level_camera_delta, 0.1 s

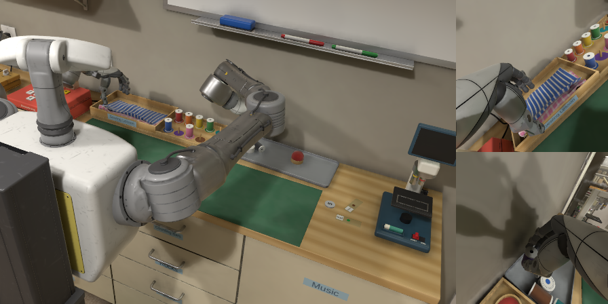R 153 767 1321, 25 91 32, 96 -21 -16, 21, tips 15 31 134, 25 69 136, 7 69 135, -11 62 131. L -365 732 1403, 8 99 11, -60 14 -79, 77, tips 11 -4 134, 25 -97 135, 6 -98 135, -12 -98 131. Base. Camera 851, 4 56 83, 100 -7 0

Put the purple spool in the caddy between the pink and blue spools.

R468480500500495500485t500513496i499491497m500495498r500499500 L500500500500500500499t500499499i500500500m500500500r500500500 B500500500
